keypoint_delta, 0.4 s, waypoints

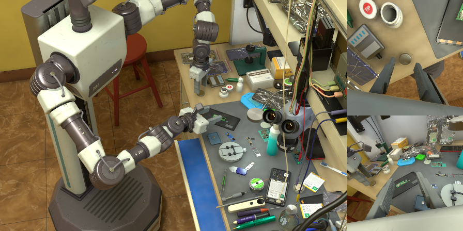R 127 1399 1365, 71 33 62, 66 0 -75, 54. L 86 1471 1583, 1 100 0, -57 0 -82, 46. Camera 1499, -1 72 70, 100 2 0

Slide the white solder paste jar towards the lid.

R500500500 L510489500494500493505500505
